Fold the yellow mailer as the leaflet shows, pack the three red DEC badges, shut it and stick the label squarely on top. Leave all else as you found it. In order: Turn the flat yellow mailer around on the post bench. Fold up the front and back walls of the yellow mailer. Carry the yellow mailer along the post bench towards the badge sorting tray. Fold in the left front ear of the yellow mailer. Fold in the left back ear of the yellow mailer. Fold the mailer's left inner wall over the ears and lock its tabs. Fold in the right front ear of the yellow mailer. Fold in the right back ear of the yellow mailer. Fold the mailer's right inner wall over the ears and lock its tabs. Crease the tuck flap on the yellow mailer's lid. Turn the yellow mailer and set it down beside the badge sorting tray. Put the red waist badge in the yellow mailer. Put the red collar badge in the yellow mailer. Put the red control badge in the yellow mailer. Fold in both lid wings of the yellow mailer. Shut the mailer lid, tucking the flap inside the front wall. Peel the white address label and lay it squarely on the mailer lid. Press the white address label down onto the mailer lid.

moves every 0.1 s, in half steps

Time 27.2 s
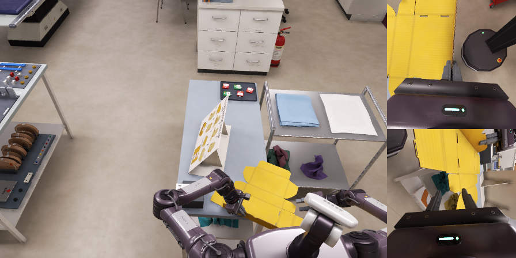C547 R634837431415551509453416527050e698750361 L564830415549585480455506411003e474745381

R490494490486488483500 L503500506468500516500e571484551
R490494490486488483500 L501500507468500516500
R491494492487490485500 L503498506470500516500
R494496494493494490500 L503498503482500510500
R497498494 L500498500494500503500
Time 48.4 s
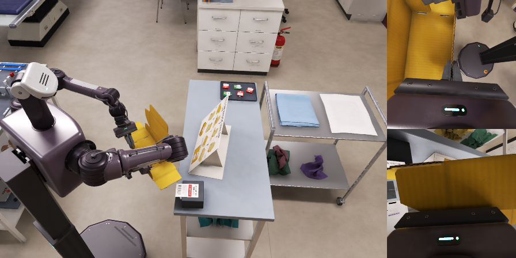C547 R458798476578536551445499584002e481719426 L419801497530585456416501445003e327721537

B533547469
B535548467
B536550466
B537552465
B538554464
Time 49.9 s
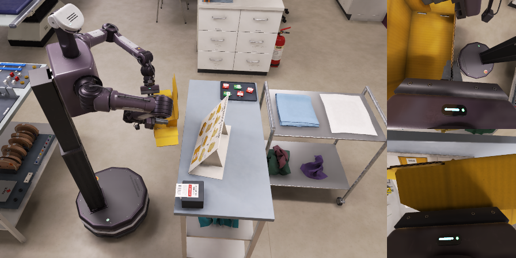C547 R463798540592536515485499599002e464719487 L437801575509585447401501485003e372721652

B543559459
B542559460
B542559460
B542559460
B541558461
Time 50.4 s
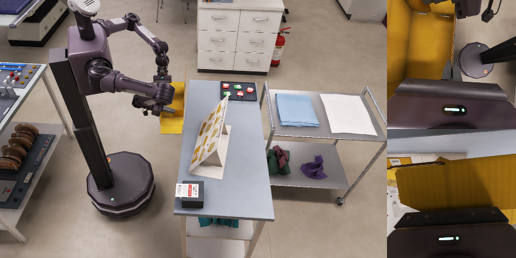C547 R473798564593536498502499600002e464719509 L454801603500585447400501502003e399721687

B540557462
B540555462
B539554463
B537553464
B536551465
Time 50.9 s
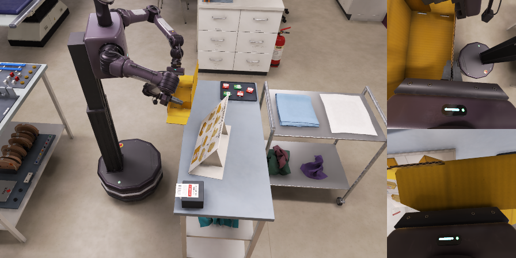C547 R484798581592536486515499599002e468719530 L469801622493585447401501515003e430721715

B535549467
B533548468
B532546469
B531544471
B529541472
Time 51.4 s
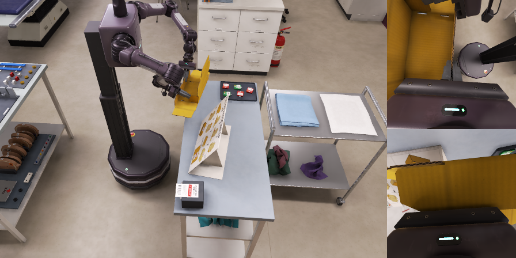C547 R495798596590536475527499596002e473719547 L486801639486585448404501527003e458721736

B527539473
B525537475
B524535477
B522532479
B520529481
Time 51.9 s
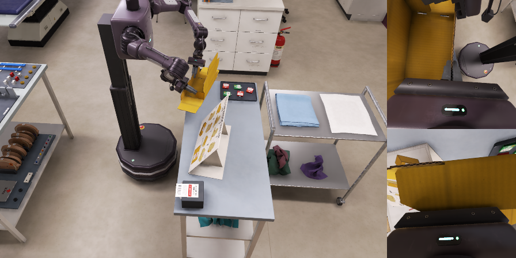C547 R506798607587536466537499593002e479719559 L501801650481585450407501537003e482721749

B518526483
B516523484
B514520486
B512517488
B509515490
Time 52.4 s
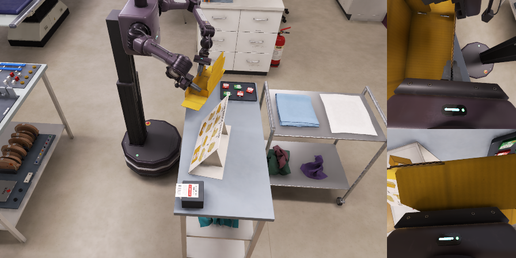C547 R512798612585536461542499591002e483719566 L510801656478585451409501542003e497721755

B507512493
B505508495
B504505497
hold
hold
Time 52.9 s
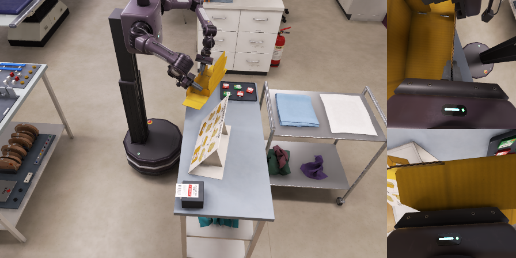C547 R514798614584536460543499590002e484719569 L512801657477585452410501543003e502721758

hold
hold
hold
hold
R503518520500494500500 L494518517500494500500
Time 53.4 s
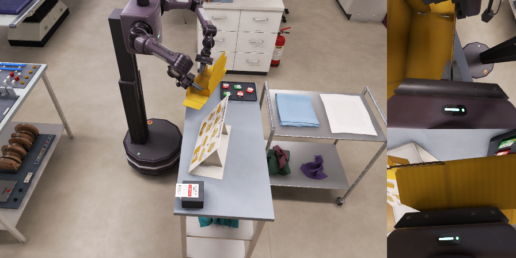C547 R514798614584536460543499590002e484719569 L512801657478585452410501543003e502721757

R506538537500490500500e521518544 L490538533500490500500
R507544544499488499500 L487544541500488500500
R509542545499486499500 L489542542500488500500
R506544542500486500500 L489542540501488501500
R506544540500488500500e506530537 L489542537501488501500
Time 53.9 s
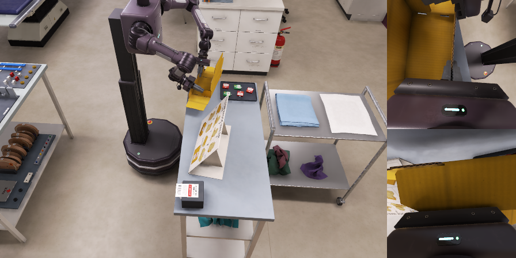C547 R517811626588536471532499595002e489725581 L510814669484585449405500531003e494725766

R507544541500488500500e503532537 L489542537500488500500
R507542541500488500500e504526544 L489542537500488500500
R507542541499488499500e506522548 L489542537500488500500
R506542540500488497500e503522548 L490542535501490501500
R504536527501492499500 L493534527501494501500
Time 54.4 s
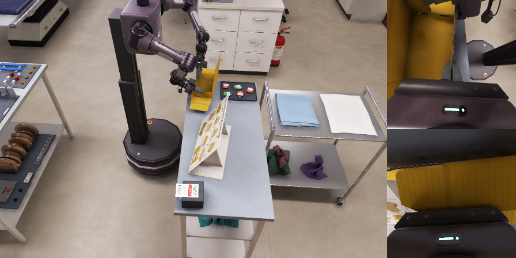C547 R520823637591536481521499598002e490733594 L508826679489585448402500521003e487728773

R501530513500494500500 L494526514500496500500
R499524501 L496522504
R497520497 L496516499
R497512497 L496508499
hold
